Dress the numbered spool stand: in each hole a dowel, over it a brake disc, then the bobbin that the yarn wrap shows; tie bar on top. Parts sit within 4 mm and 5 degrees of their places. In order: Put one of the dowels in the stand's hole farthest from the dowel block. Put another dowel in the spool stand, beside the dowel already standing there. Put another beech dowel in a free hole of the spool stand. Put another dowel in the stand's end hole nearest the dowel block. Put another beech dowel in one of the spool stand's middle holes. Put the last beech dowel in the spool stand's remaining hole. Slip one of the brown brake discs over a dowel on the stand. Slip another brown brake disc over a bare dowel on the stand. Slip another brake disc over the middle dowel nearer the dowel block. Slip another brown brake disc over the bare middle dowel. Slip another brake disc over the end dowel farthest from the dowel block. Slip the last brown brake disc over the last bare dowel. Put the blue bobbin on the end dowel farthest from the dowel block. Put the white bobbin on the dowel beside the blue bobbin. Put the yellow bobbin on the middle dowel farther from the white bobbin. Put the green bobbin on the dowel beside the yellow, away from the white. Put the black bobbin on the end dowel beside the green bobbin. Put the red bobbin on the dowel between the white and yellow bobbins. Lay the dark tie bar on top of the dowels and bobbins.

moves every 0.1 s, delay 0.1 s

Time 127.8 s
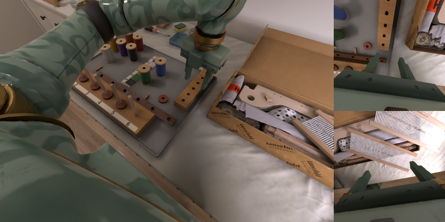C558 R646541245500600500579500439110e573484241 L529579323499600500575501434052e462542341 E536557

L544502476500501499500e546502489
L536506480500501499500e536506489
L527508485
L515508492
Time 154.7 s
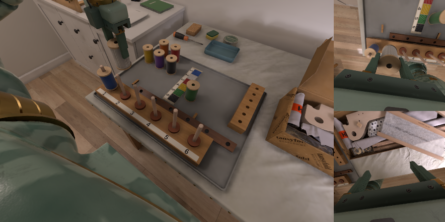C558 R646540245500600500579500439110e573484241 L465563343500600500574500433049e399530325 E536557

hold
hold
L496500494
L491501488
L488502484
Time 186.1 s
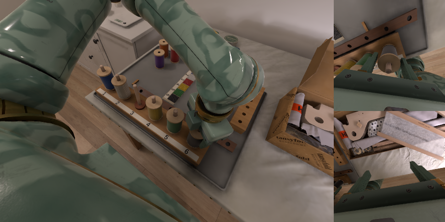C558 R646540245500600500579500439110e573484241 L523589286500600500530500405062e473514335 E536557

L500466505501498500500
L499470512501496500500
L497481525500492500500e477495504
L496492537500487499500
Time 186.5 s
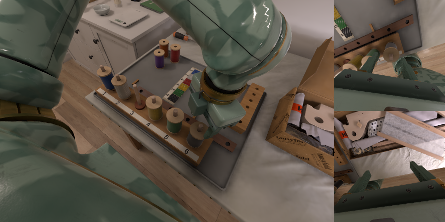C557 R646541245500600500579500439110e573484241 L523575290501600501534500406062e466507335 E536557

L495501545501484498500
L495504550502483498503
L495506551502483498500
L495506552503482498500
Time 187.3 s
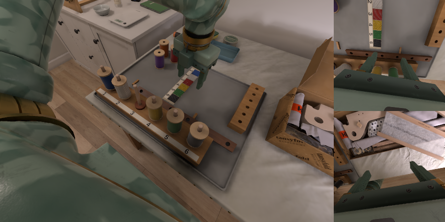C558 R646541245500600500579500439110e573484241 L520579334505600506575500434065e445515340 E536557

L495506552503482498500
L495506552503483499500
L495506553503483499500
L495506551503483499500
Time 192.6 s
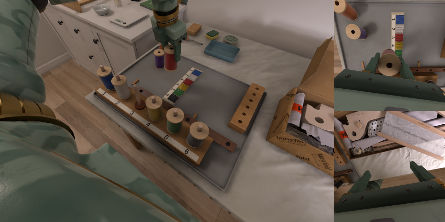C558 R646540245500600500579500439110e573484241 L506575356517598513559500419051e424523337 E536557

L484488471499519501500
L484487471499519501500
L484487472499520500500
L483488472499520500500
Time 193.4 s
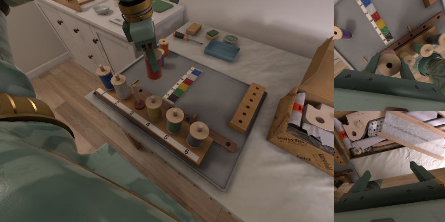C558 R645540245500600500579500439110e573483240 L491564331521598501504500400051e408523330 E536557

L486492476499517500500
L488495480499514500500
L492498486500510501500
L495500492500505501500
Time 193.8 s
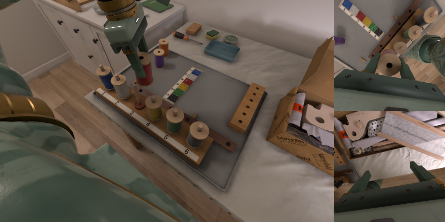C558 R645540245500600500579500439110e573483240 L486561322521598496482500402051e404524327 E536557

L498500496500502500500
L499500499
hold
hold
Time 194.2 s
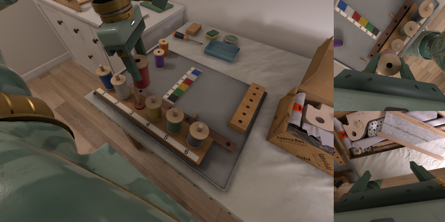C558 R645540245500600500579500439110e573483240 L485562321521598496478500402051e403524327 E536557

hold
L494500501
L489501503
L484502505
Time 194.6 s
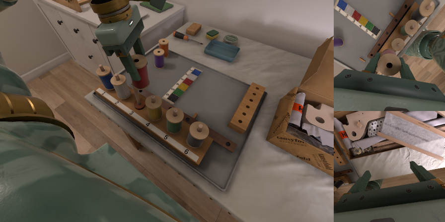C558 R645540245500600500579500439110e573483240 L482562322521598496479500402051e401526326 E536557

L484504505
L489507503
L495509501
L498508499
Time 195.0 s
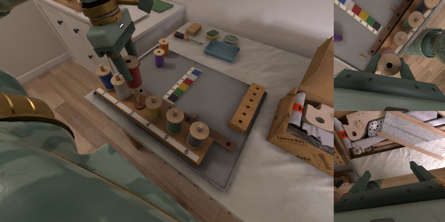C558 R645540245500600500579500439110e573483240 L478565323521598496479500402051e396530323 E536557

L499506499
hold
L500501500500500499500
hold
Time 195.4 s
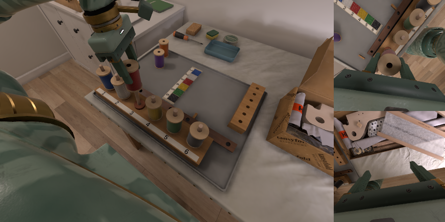C558 R645540245500600500579500439110e573483240 L477567323521598496479500402051e396530322 E536557

hold
L499504499
L499510499
L499519499
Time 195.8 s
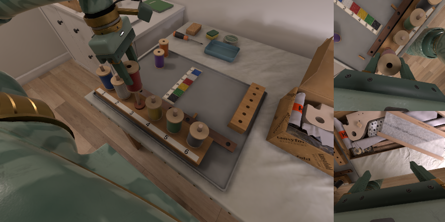C558 R645540245500600500579500439110e573483240 L477569323521598496479501402051e395531322 E536557

L499527499
L499531499
L499532499
L499528499500501500500
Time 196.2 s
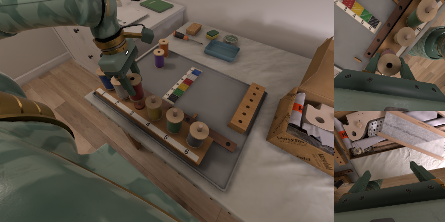C558 R645540245500600500579500439110e573483240 L477583323521598496479501402051e394535321 E536557

L499524499
L499518499
L499511499499500500511
L499505499
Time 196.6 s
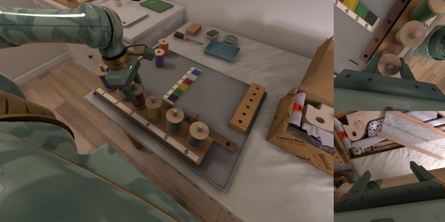C558 R645540245500600500579500439110e573483240 L477591323521598496478500402062e393536320 E536557

hold
hold
L500498500
L500493500
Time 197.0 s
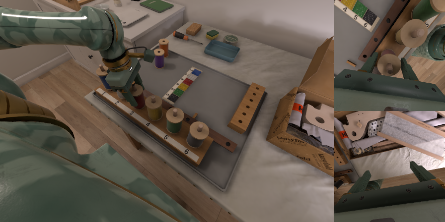C558 R645540245500600500579500439110e573483240 L477591323521598495478500402062e393536320 E536557

L500486500
L500475500501499500500
L501466501e503490503
L505469505501496502500e510487509
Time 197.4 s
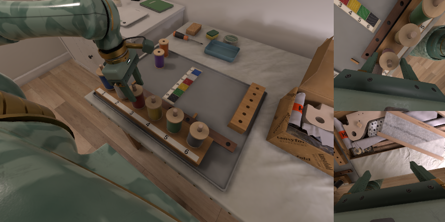C558 R646540245500600500579500439110e573483240 L477582324521598496479501402062e394535320 E536557

L509479509501493504508e517484516
L514493514500489507500
L518502519501485508500
L520507520501484509500
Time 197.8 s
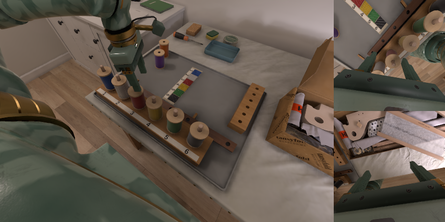C558 R646540245500600500579500439110e573484241 L483578330512599500495500400070e404528329 E536557

L520508519500484509500
L520509518500483509500
L519509515500483509500
L519509510499484509500
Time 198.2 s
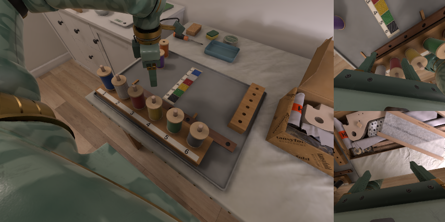C558 R646540245500600500579500439110e573484241 L492582337498600500520500402070e421523337 E536557

L518508504498484509500
L517508497497483508500
L516508490497483508500
L515508483497484508500
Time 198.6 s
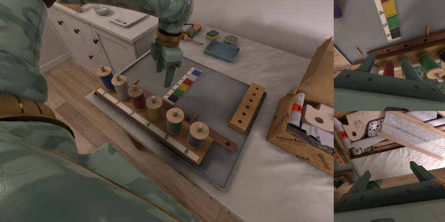C558 R646540245500600500579500439110e573484241 L500586336485599493544500410070e437520340 E536557

L515507478496484507500
L514507474495484507500
L514508472494483507500
L514508472494483507500
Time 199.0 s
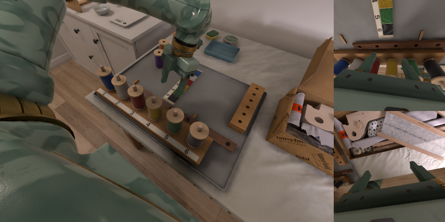C558 R646540245500600500579500439110e573484241 L507589326477595481565500424070e450518340 E536557

L513509474494485506500
L511510478495488504500
L508511484496491502500
L504510490498495501500
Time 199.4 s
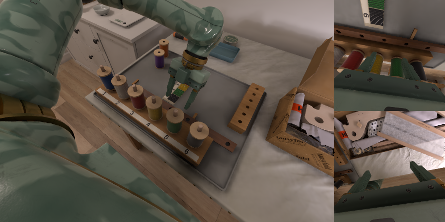C558 R646540245500600500579500439110e573484241 L512594316475592469578500437070e457520340 E536557

L501507495499498500500
L500503498
L500501500500500500500
hold
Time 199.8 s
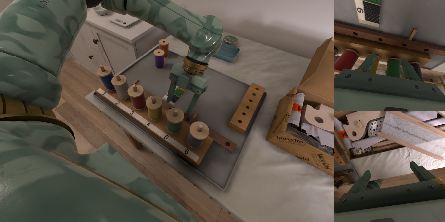C558 R646540245500600500579500439110e573484241 L512596315475591467579500439070e458521340 E536557

hold
hold
L499503499
L500508499
L500515499
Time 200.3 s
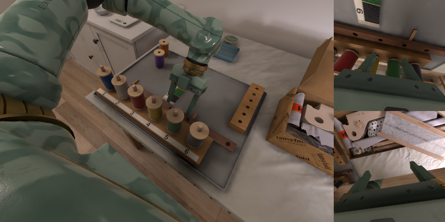C558 R646540245500600500579500439110e573484241 L512598315475591468579500439070e459522341 E536557

L501521499
L501523499
L500520499
L500516499
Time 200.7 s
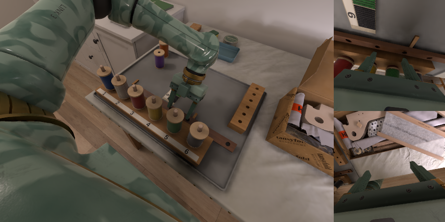C558 R646540245500600500579500439110e573484241 L512607315475591467579500439070e461528341 E536557

L500511499
L500507500
L501504501
L503501503
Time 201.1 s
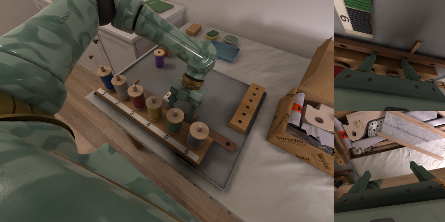C558 R646540245500600500579500439110e573484241 L513611315475591468579500439070e461531341 E536557

L504499505
L505499507
L506499508
L506500509
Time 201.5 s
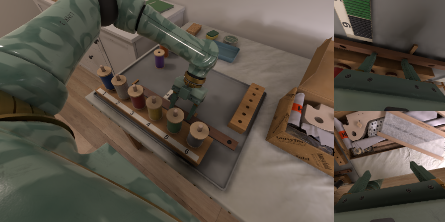C557 R646540245500600500579500439110e573484241 L515610318475591467579499439070e463531341 E536557

L506502509
L505502507
L503501505
L502496504
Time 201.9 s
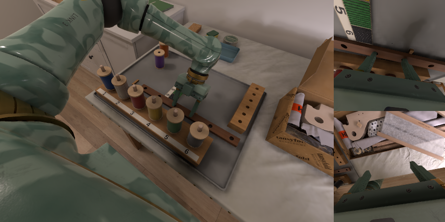C557 R646540245500600500579500439110e573484241 L518610321475591467579499439070e465531341 E536557

L500489502
L500478500502501499500
L499472500502504499500
L499480501501509500500
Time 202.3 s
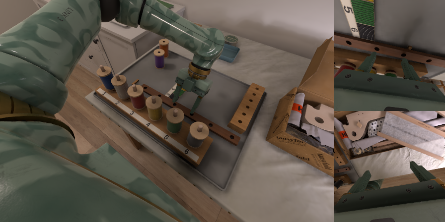C557 R646540245500600500579500439110e573484241 L518602322475592470578500437070e464526340 E536557

L499491501500513500500
L499496501501515498500e506494498
L499495501503517497480e501495499
L499495501503518496500e499498500
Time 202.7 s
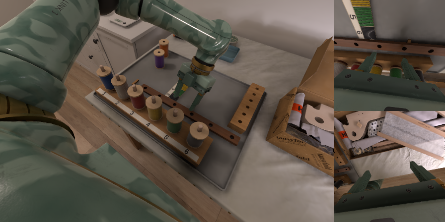C558 R646540245500600500579500439110e573484241 L517599322472593478562500421062e465524340 E536557

L500495501503518496500
L500495502502518496500
L500494501502518495500
L499494500502518495500
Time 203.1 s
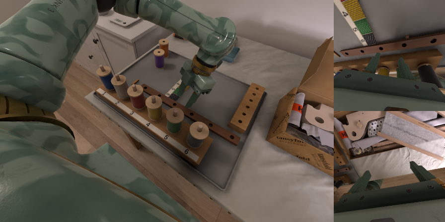C558 R646540245500600500579500439110e573483241 L517597323474596489538500407050e464523340 E536557

L500494501501518495500
L501495501501518496500
L501495500501518496500
L500495500500518495500
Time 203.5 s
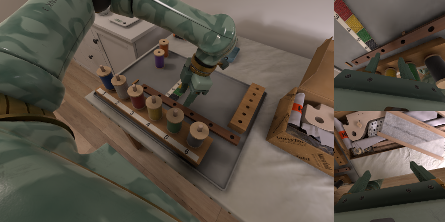C558 R646540245500600500579500439110e573483241 L517595323479598498511500401050e461523340 E536557

L500495500500517495500
L500495500500518495500
L501494499499518495500
L501494499499518495500
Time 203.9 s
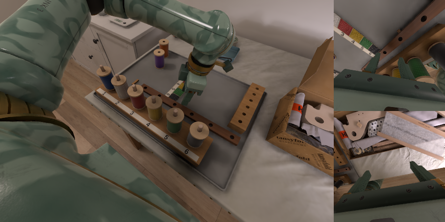C558 R646540245500600500579500439110e573484241 L518593323486599502484500401050e457525341 E536557

L500495499499518495500
L500495499498518495500
L501494499498517496500
L501495499498517496500
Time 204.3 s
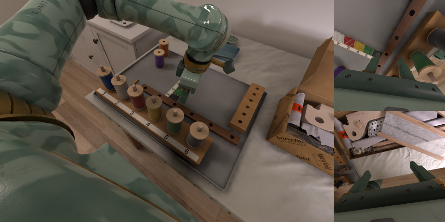C558 R646540245500600500579500439110e573484241 L518590323494600503458500409050e452527342 E536557

L501497498497516496500
L500501498497513497500
L500505499499510498500
L500506499499505499500
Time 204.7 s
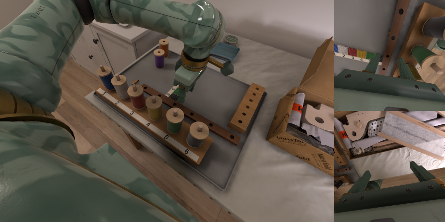C558 R646540245500600500579500439110e573484241 L518591323499600501440500420050e449531342 E536557

L500505499499502499500
hold
hold
hold
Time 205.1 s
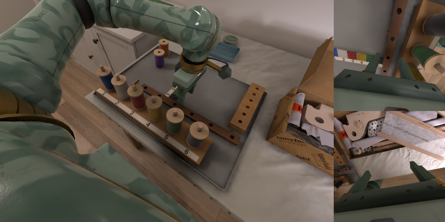C558 R646540245500600500579500439110e573483241 L518592322500600500439500421050e449532343 E536557

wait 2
L499504499
L498509499
L498515499
L497522498
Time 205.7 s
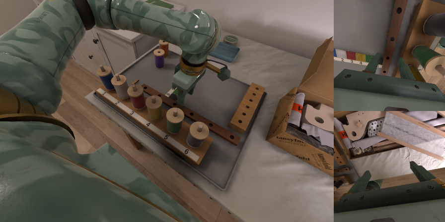C558 R646540245500600500579500439110e573484241 L518595322500600500439500421050e449535343 E536557

L498527498500500499500
L498528499
L499526500
L500523499
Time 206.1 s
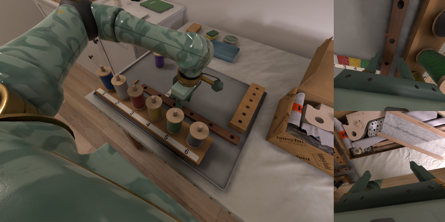C558 R646540245500600500579500439110e573483241 L517607322501600500439500421050e448542343 E536557

L500517499
L499510500
L499505499
L500501499
